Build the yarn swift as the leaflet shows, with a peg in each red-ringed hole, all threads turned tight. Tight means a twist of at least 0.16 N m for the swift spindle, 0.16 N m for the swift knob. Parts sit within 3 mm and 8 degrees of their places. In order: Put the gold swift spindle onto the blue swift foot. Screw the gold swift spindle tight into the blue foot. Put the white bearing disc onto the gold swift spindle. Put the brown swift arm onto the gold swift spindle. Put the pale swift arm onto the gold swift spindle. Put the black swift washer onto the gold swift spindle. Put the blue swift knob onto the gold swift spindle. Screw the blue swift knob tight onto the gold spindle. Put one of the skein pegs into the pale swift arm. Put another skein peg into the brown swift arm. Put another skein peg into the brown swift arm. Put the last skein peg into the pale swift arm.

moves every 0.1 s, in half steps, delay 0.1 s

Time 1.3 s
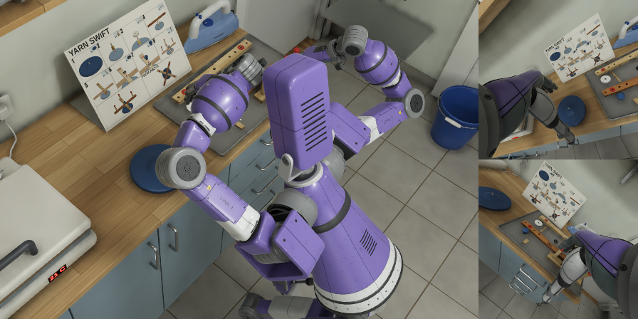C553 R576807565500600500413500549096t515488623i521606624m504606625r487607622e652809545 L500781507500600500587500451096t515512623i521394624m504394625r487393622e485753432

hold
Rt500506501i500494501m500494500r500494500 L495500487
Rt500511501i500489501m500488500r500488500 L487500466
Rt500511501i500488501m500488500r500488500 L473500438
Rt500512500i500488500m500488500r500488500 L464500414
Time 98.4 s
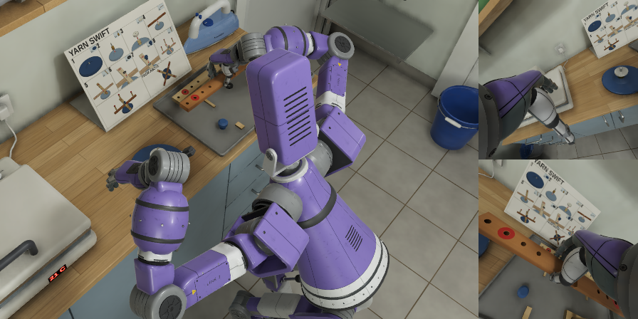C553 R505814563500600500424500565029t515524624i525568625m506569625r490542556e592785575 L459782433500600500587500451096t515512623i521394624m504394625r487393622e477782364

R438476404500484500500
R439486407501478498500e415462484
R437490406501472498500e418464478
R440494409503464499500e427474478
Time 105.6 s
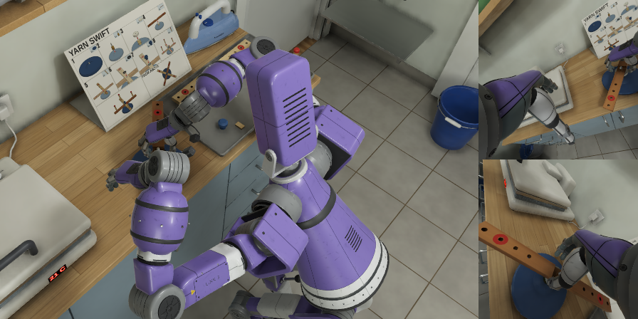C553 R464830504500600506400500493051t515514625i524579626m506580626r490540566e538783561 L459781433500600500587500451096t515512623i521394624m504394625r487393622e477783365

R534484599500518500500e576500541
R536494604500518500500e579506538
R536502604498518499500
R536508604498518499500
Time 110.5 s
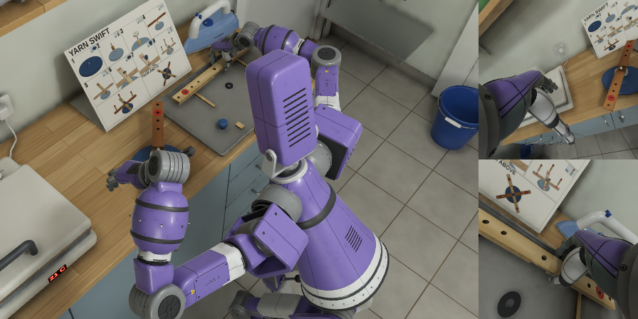C553 R507858629500600500422500562032t515522624i524569626m506569625r490540566e590802577 L459781433500600500587500451096t515512623i521394624m504394625r487393622e477783365

Rt504537485i498483494m499482492r500500497
Rt504537486i498481494m500481492r500500497
Rr500500497
Rr500500497
Ri497482494r500501497
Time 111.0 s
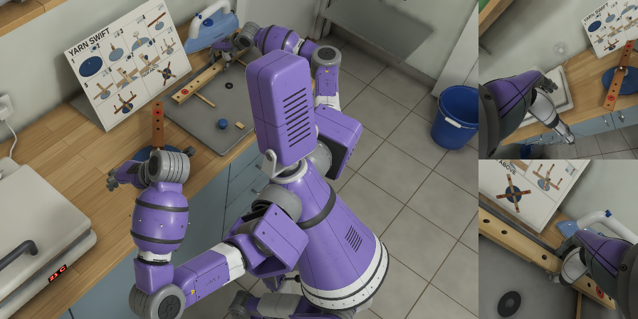C553 R507859629500600500422500562030t516524624i524569625m507569625r490540561e590802577 L459781433500600500587500451096t515512623i521394624m504394625r487393622e477783365

hold
Rr500501498
hold
Rr500501498
hold
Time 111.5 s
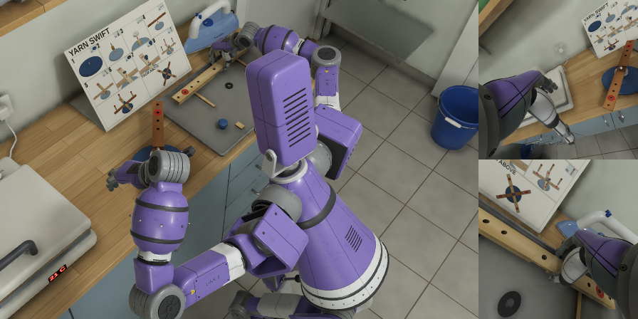C553 R507859629500600500422500562030t516524624i524569625m507569625r490542558e590802577 L459781433500600500587500451096t515512623i521394624m504394625r487393622e477783365

R500488500
R500464500500502500500
R498436495
R495410482500504500500e504472500
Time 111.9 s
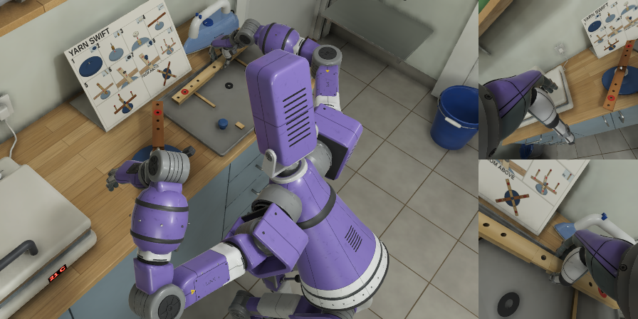C553 R507854629500600500422500563030t516524624i524569625m507569625r490542556e591801577 L459781433500600500587500451096t515512623i521394624m504394625r487393622e477783365

R490398465498508499500e504470500
R483406444497512501500e502472496
R476420426499514502500e501476498
R471434413500518500500
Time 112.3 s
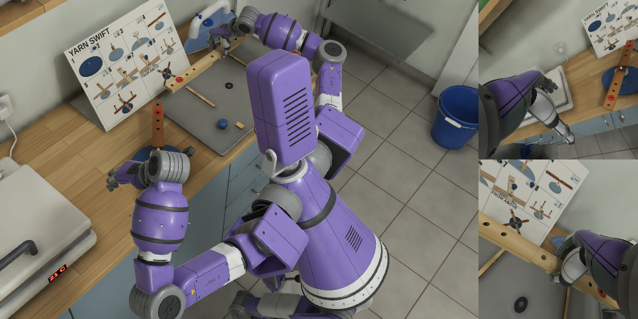C553 R504834620500600500427500568030t516524624i524569625m507569625r490542556e592796576 L459782433500600500587500451096t515512623i521394624m504394625r487393622e477783364

R469450403498518499500
R466462395497520501500
R464474390497520501500
R465484388497520501500e454476499
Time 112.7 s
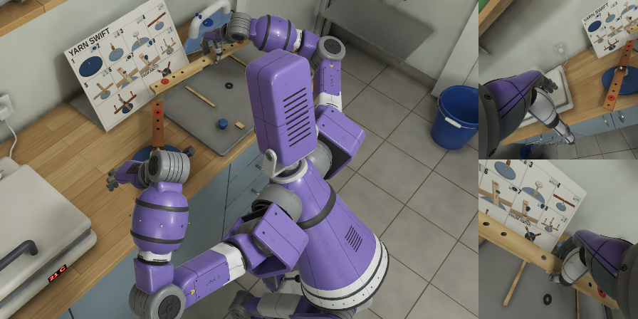C553 R498824599499600500437500578030t516524624i524569625m507569625r490542556e589792576 L459781433500600500587500451096t515512623i521394624m504394625r487393622e477783365

R464490390498520499500e446472498
R465494388498520499500e436472495
R464498390497520501500e429476492
R465504388497522501500e418478487
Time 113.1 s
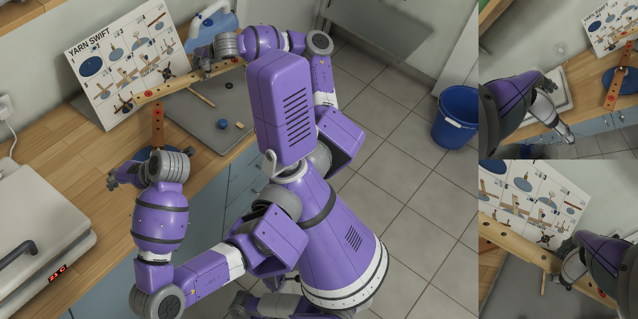C553 R491823576498600499449500586030t516524624i524569625m507569625r490542556e579787576 L459781433500600500587500451096t515512623i521394624m504394625r487393622e477783365

R465504388499522502500e411474479
R465504388499520502500e407476473
R465504388497520501500e401472462
R465504388497520501500e402460449
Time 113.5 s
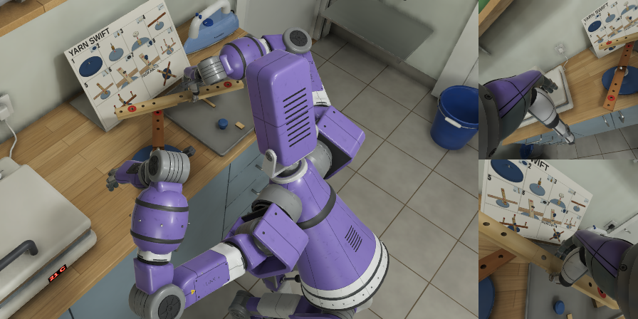C553 R484823556497600499461499592030t516524624i524569625m507569625r490542556e560782572 L459781433500600500587500451096t515512623i521394624m504394625r487393622e477783365

R464506390500522500500e404446435
R466504390500522500500e408450426
R466504390499520502500e413456417
R466506390499520502500e419462411
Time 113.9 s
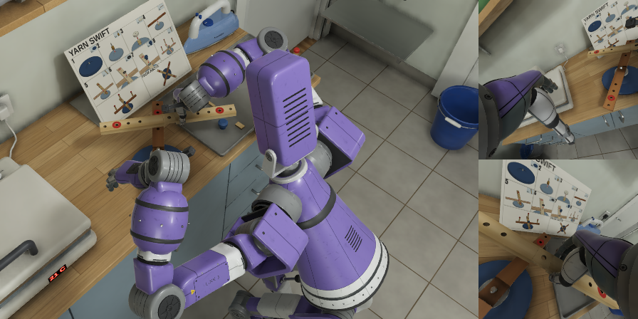C553 R477825532497600499476500597030t516524624i524569625m507569625r490542556e540773559 L459781433500600500587500451096t515512623i521394624m504394625r487393622e477783365

R470510405499518502500e432480421
R477518424499514502500e445500438
R486526454497508501500e464512464
R494530480
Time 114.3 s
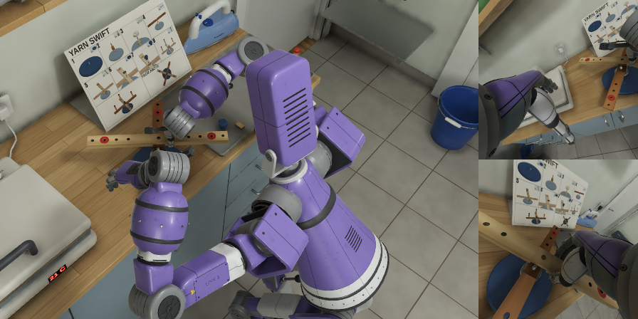C553 R471828511496600500489500599030t516524624i524569625m507569625r490542556e525768542 L459781433500600500587500451096t515512623i521394624m504394625r487393622e477783365

R499526497
hold
hold
hold
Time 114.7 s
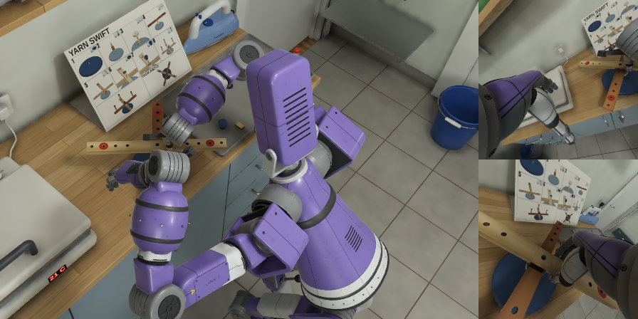C553 R470832510496600499490501599030t516524624i524569625m507569625r490542556e523771541 L459781433500600500587500451096t515512623i521394624m504394625r487393622e477783365

hold
hold
R500500500
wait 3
R500502500
R502506501
R501508503
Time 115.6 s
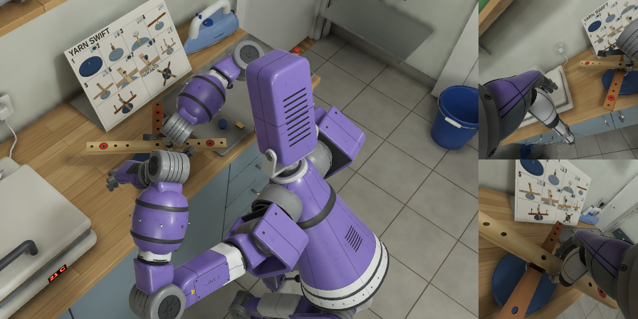C553 R470832510495600499490501599030t516524624i524569625m507569625r490542556e523771541 L459781433500600500587500451096t515512623i521394624m504394625r487393622e477783364

R500508504
R501510503
R502510501
R502510501
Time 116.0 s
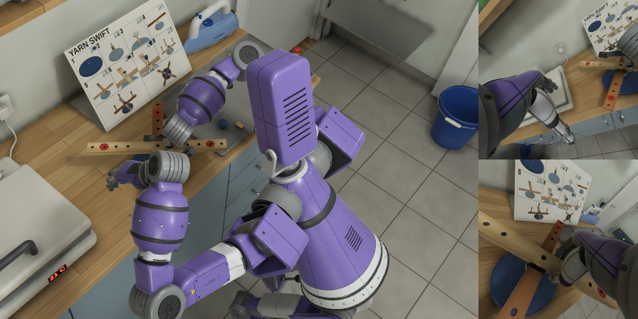C553 R470834510496600499490501599030t516524624i524569625m507569625r490542556e523772542 L459781433500600500587500451096t515512623i521394624m504394625r487393622e477783364

R499510502
R500510500
R500510500
R500510500
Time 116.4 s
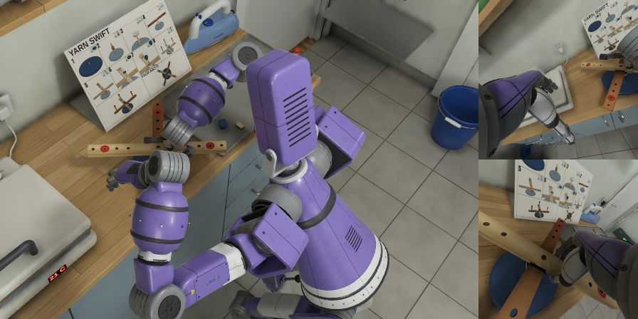C553 R471837511496600499490501599030t516524624i524569625m507569625r490542556e522773542 L459781433500600500587500451096t515512623i521394624m504394625r487393622e477783364

R500510500
R500510500
R500512500
R500510500
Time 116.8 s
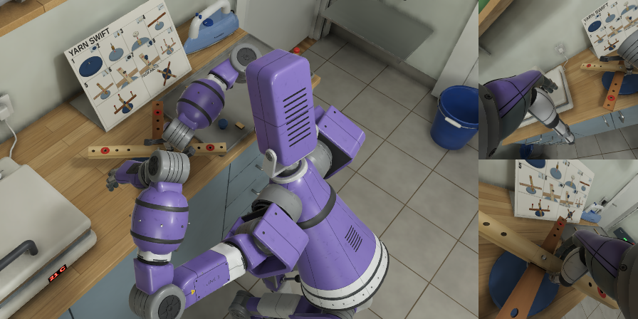C553 R470839511495600499490501599030t516524624i524569625m507569625r490542556e522775542 L459781433500600500587500451096t515512623i521394624m504394625r487393622e477783364

R500510500t504537485m498482493r500501500
R500508500
R500506500
R500504500
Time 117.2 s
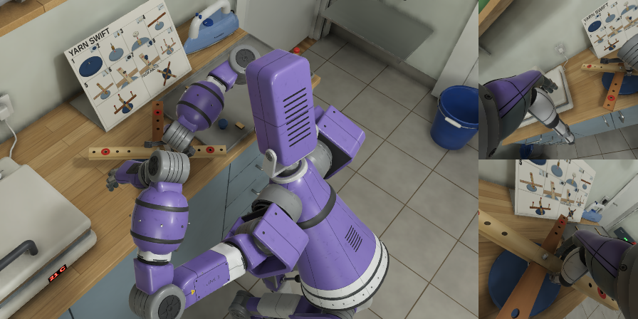C553 R470841511496600499490501599030t516524624i523569625m506569625r490543556e521776542 L459781433500600500587500451096t515512623i521394624m504394625r487393622e477783364

hold
R500500500
hold
hold
hold
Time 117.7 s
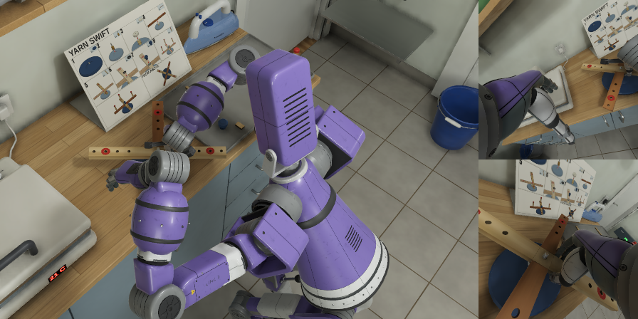C553 R470842511495600499489501599030t516524624i523569625m505569625r490543556e521776542 L459781433500600500587500451096t515512623i521394624m504394625r487393622e477783364

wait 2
Rt502529490i499486496m500487495
Rt500510498i500495499m500495499
Rt500499500i500501500m500501500
Rt500499500m500501500
Rt500499500i500502500m500502500
Rt500499500i500502500m500502500
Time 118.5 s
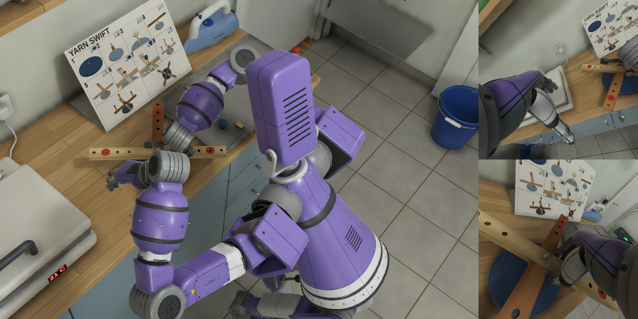C553 R470842511495600499490501599035t515521624i524571625m505571625r490543556e521776542 L459781433500600500587500451096t515512623i521394624m504394625r487393622e477783364

Rt500494500i500506500m500505500r500499501
Rt500491500i500509500m500508500r500499505
Rt500494500i500506500r500497506
Rm501504500r500498507
Rm501501500r500499505
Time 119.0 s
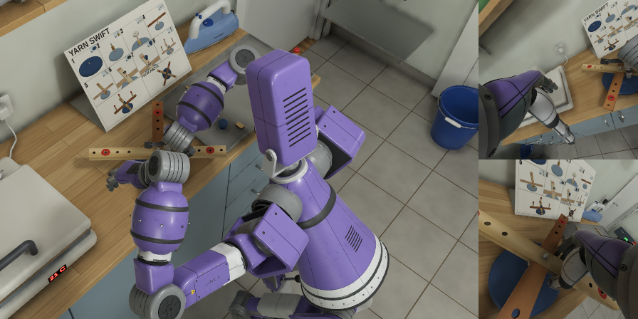C553 R470842511495600499490501599050t515514624i524579625m505579625r490541561e521776542 L459781433500600500587500451096t515512623i521394624m504394625r487393622e477783364

hold
Rt500501500
Rr500500501
R500496500
R500482500
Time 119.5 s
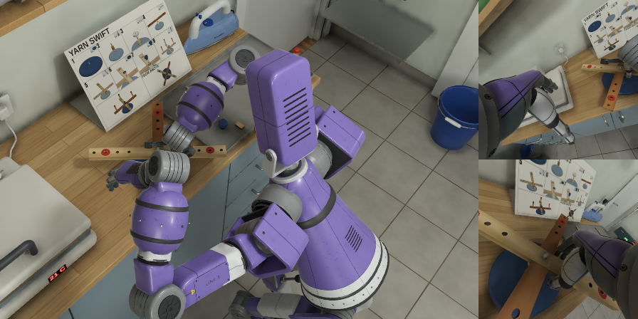C553 R470842511495600499490501599050t515514624i524579625m506579625r490540566e521776542 L459781433500600500587500451096t515512623i521394624m504394625r487393622e477783364

R500464500
R500454500
R500454500
R500470500
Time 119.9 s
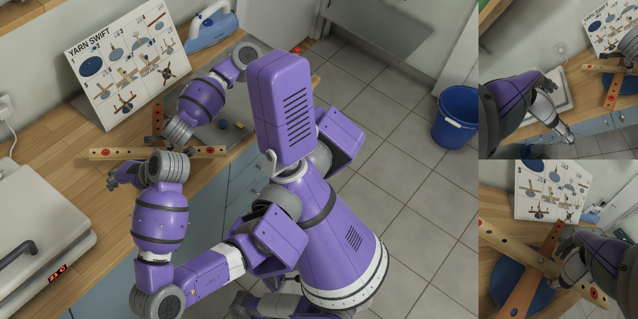C553 R470834510495600499489501599050t515514624i524579625m506579625r490540566e522773542 L459781433500600500587500451096t515512623i521394624m504394625r487393622e477783364

hold
hold
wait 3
Rt500497501i499504501m500495498
Rt500489501i497513501m499482489
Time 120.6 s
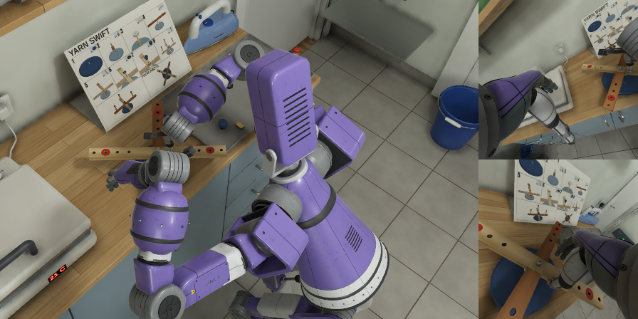C553 R470832511495600499490501599050t515514624i524579625m506579625r490540566e523772542 L459781433500600500587500451096t515512623i521394624m504394625r487393622e477783364

Rt500480500i495520500m499470471
Rt500478498i494518498m500472458
Ri495513497m501486466
Rt500493498m501495481
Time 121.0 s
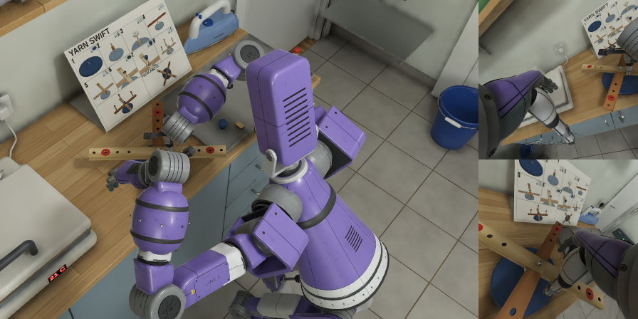C553 R470832510495600499490501599061t515499625i520597626m505553603r490540566e523772542 L459781433500600500587500451096t515512623i521394624m504394625r487393622e477783364

Ri498503499m500499492
hold
hold
hold
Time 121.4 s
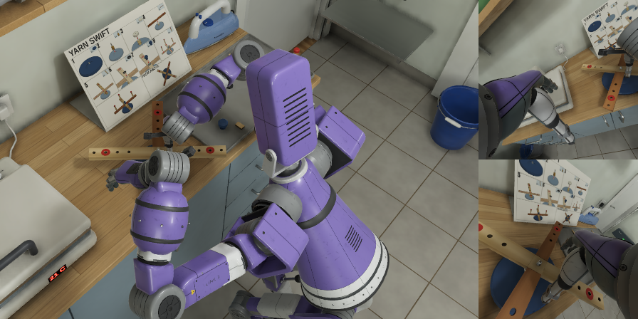C553 R470832510495600499490501599072t515488623i515606624m506544574r490540566e523772542 L459781433500600500587500451096t515512623i521394624m504394625r487393622e477783364

R501484503t500508502i500491502
R505472509500496500500t500514502i500485502e515478505
R515476531500488500500t500515500i500484497e534472522
R526490558501480498500t500511495i500488492e554484551
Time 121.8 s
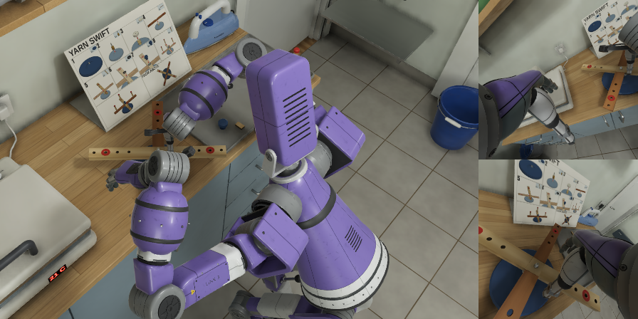C553 R471828512495600499487501599055t515498625i515593626m506544574r490540566e524770542 L459781433500600500587500451096t515512623i521394624m504394625r487393622e477783364

R537504583501472498500t500509490i501489485e576500576
R545514595501468498500t500511484i501490486e592514588
R548518598501466498500t501510487i501491491e604524586
R547518600501464498500t500507492i500497497e614528578
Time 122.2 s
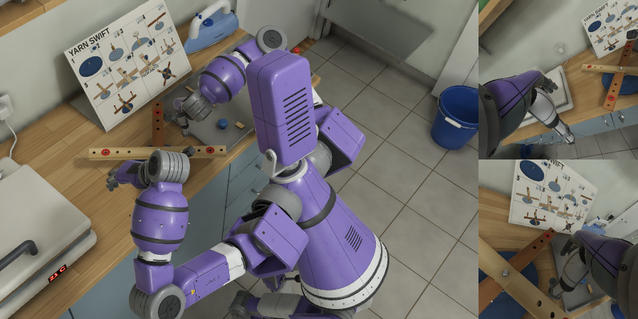C553 R479829529497600499467500594032t516513612i516577609m506544574r490540566e539769556 L459781433500600500587500451096t515512623i521394624m504394625r487393622e477783364

R547520600500464500500i500498499e623536568
R549520601500464500500t500503499e628544558
R549520601501464498500t500503499i500497499m500500499r500500499e627550544
R547518600501464498500t500502500i500499500m501500500r500499500e625550530
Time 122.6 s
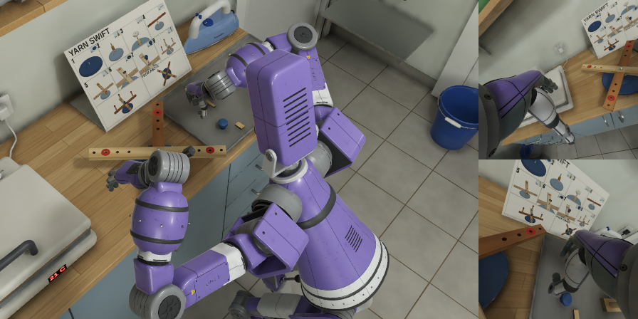C553 R489833550498600498444500583025t516519607i516574607m506544574r490540566e564776571 L459781433500600500587500451096t515512623i521394624m504394625r487393622e477783364

R549520601503464499500t500502500i500498500r500500499
R548520603503464499500t501500500i500501500m500500501r500500501
R549522601501464498500i500501500
R549520601500464500500t500499500
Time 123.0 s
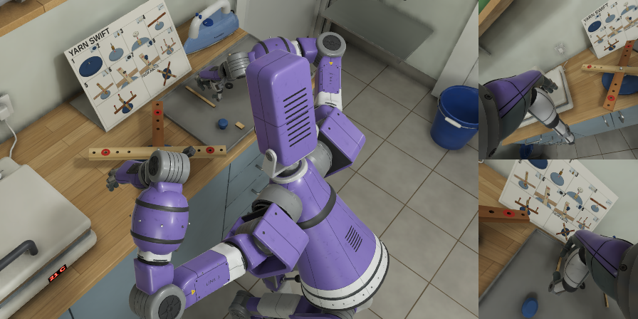C553 R498837569499600499426500568022t516521606i517572607m507544574r490540565e589788576 L459781433500600500587500451096t515512623i521394624m504394625r487393622e477783364

R549520601502464501500
R547522600503464499500
R546530598503464499500
R544538592502466501500
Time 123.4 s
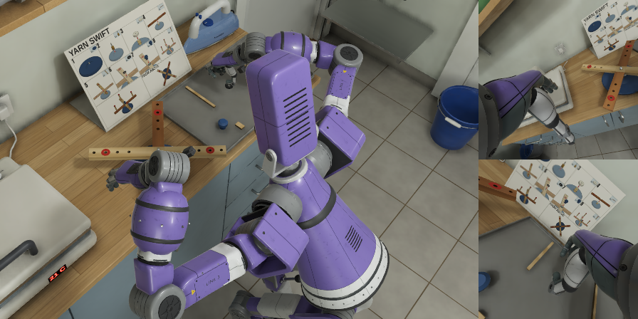C553 R509842593500600499410501543023t516520606i517573607m506544575r490540566e605796573 L459781433500600500587500451096t515512623i521394624m504394625r487393622e477783364

R535550573502474501500
R524562553503480499500
R513562530503488499500
R504548511
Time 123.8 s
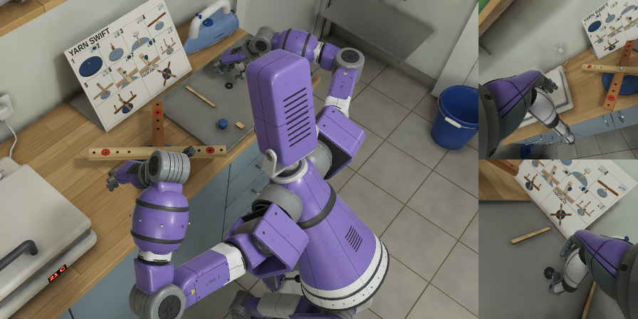C553 R516853607500600499404500527023t516520606i517573607m506544575r490540566e607800573 L459781433500600500587500451096t515512623i521394624m504394625r487393622e477783364

R502528501
hold
hold
hold
hold
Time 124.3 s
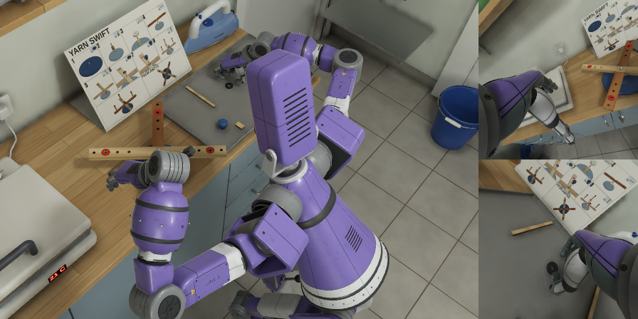C553 R516858607500600500403500526023t516520606i517573607m506544575r490540566e607800573 L459781433500600500587500451096t515512623i521394624m504394625r487393622e477783365

R498502499
R498506499
R500510500
R500512500
R500512500
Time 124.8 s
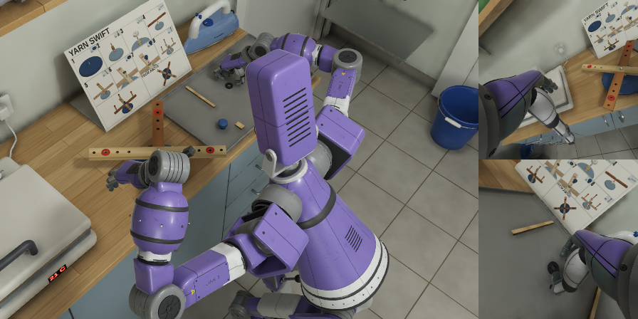C553 R516860607500600500403500526023t516520606i517573607m506544575r490540566e607801573 L459781433500600500587500451096t515512623i521394624m504394625r487393622e477783365

R498512499
R500510500
R500510500
R500512500
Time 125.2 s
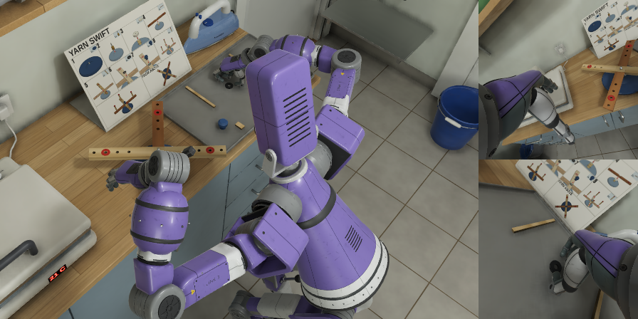C553 R516862607500600500403500526023t516520606i517573607m506544575r490540566e606801573 L459781433500600500587500451096t515512623i521394624m504394625r487393622e477783365

R500512500
R500512500
R500508500
R500506500
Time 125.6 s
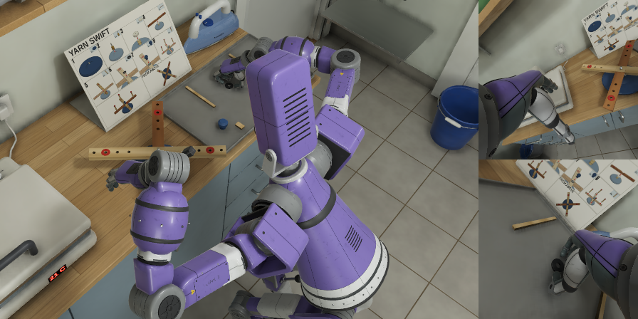C553 R516864607500600500403500526023t516520606i517573607m506544575r490540566e606801573 L459781433500600500587500451096t515512623i521394624m504394625r487393622e477783365

R500506500
R500506500
R501508498i500500501
R500500500
hold
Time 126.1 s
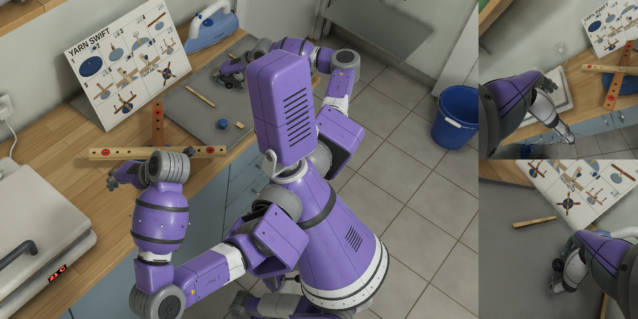C553 R516865607500600500403500526023t516520606i517573607m506544575r490540566e606801573 L459781433500600500587500451096t515512623i521394624m504394625r487393622e477783365

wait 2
Ri499501501
hold
Rt501505500i501496501
R501502498i501495500
Ri501495500
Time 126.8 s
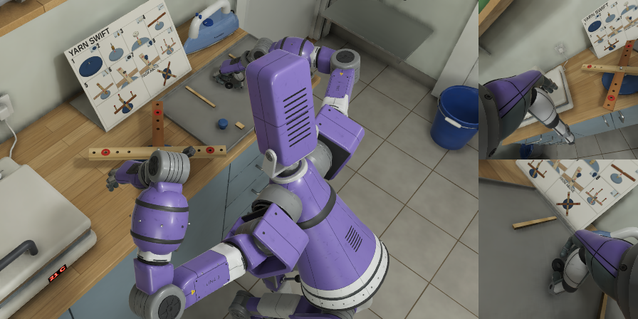C553 R516865607500600500403500526022t516521606i517573608m506544575r490540566e606801573 L459781433500600500587500451096t515512623i521394624m504394625r487393622e477783365

Rt500502500i500495500
Rt500502500i500495500
Rt500502500i500495500
Rt500503500i500495500
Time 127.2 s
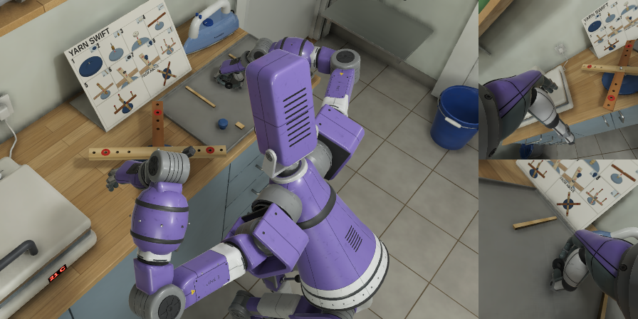C553 R516865607500600500403500526015t517525606i517567608m506544575r490540566e606801573 L459781433500600500587500451096t515512623i521394624m504394625r487393622e477783365

Rt500500499i500499500m500500499r500500499
R502502501t500502499i501496498m500500498r500500498
Rm500500497r500500497
Rt501504499i501495498m500500497r500500497
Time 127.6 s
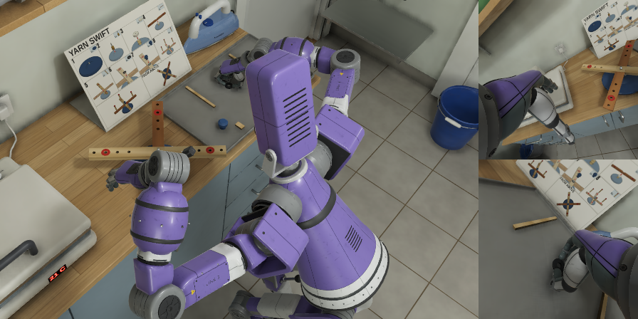C553 R516865607500600500403500526013t517526606i517565608m506544574r490540566e606801573 L459781433500600500587500451096t515512623i521394624m504394625r487393622e477783365

Rt500504499i501494498m500500497r500500497
Ri501493498m500500497r500500497
Rt500505498i501493497m500500497r500500497
hold
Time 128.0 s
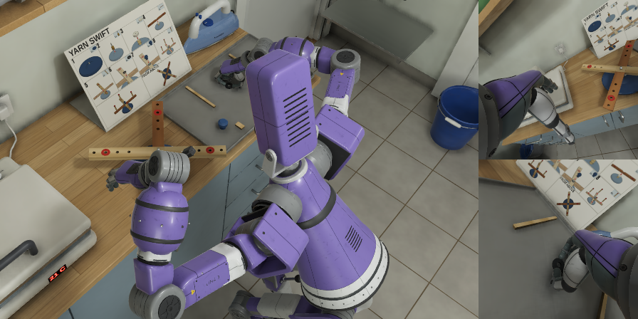C553 R516865607500600500403500526013t518527606i518566608m506544570r490540562e606801573 L459781433500600500587500451096t515512623i521394624m504394625r487393622e477783365

Rt500506498i501491496m500500497r500501498
hold
Rt500507498m500500497r500501498
hold
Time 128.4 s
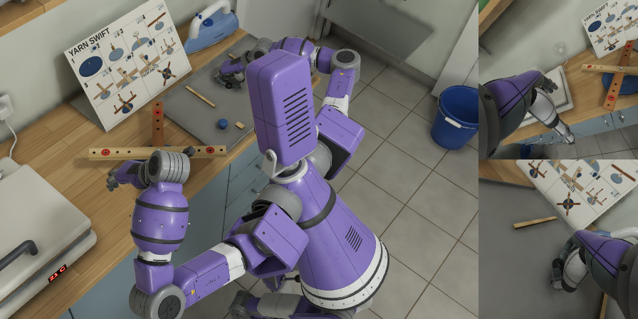C553 R516865607500600500403500526013t518527606i517566608m506544566r490541559e606801573 L459781433500600500587500451096t515512623i521394624m504394625r487393622e477783365

R500494500m500501498r500501498
R498474499
R493452490
R481436469
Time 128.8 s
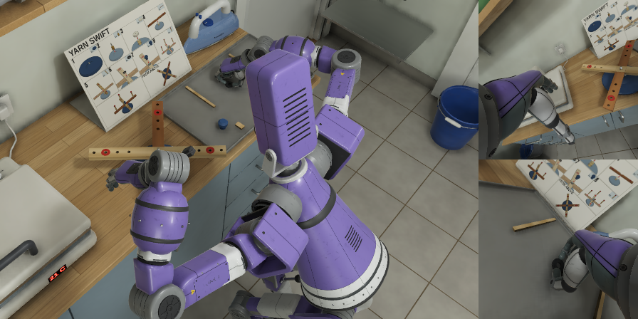C553 R516862607500600500403500526013t518527607i517565608m506545564r490542557e606801573 L459781433500600500587500451096t515512623i521394624m504394625r487393622e477783365

R469434447
R458446428
R453460415
R449470409
